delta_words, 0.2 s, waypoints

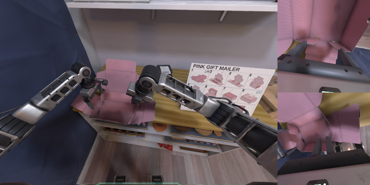R -19 390 292, -26 94 23, 93 31 -22, 15. L -256 449 351, 0 100 1, -17 1 -98, 110. Base. Head 0 48. Camera 1345, 0 74 67, 100 0 0

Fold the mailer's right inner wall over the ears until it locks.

R right 67 down 1 near 19 cw 5 tipleft 9 close 15 L left 2 down 14 near 3 tipnear 1 open 1 E500500
